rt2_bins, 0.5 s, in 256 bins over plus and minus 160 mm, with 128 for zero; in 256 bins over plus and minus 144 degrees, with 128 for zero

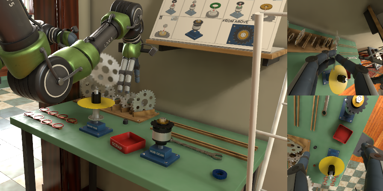R 584 13 200, 0 0 -100, -79 -61 0, 126, tips 0 -75 146, 12 74 147, -12 74 147. L 576 286 244, 73 -36 -58, 3 -83 55, 0, tips 0 8 144, 12 -5 146, -12 -5 145. Base. Camera 50 -757 435, 58 76 -28, 80 -60 5

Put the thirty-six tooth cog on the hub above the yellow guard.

0 128 128 128 128 128 128 0 128 128 128 128 128 128 128 128 128 79 82 116 102 130 128 255 128 128 128 128 128 128 128 128 128 128 128 128
